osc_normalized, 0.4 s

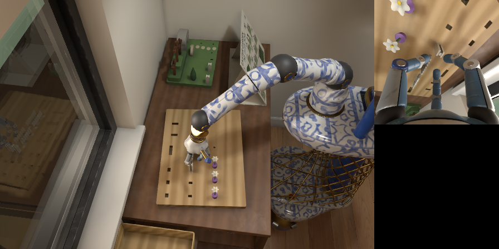R 600 309 110, 13 1 -99, 99 9 13, 33, tips 0 -25 147, 21 12 147, -21 13 147. Base. Camera 485 1036 1299, 11 -60 -79, -99 -13 -4

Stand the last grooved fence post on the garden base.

[0.000, 0.044, -0.049, 0.000, 0.000, 0.000, 0.53, 0.000, 0.000, 0.000, 0.000, 0.000, 0.000, 0.000, 0.000, 0.000, 0.000, 0.000, 0.000]
